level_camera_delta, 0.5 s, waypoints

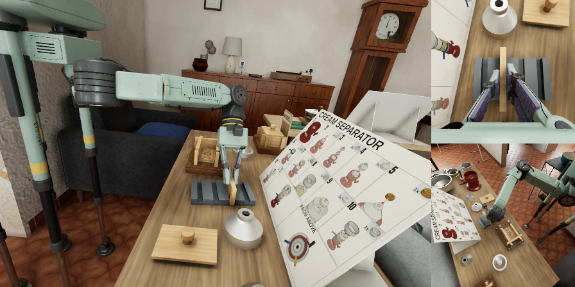R 76 310 525, 5 86 -51, -100 0 -9, 12. Base. Camera 368, 4 37 93, 99 -10 0

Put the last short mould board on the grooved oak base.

R493412510500495500489 B500500500
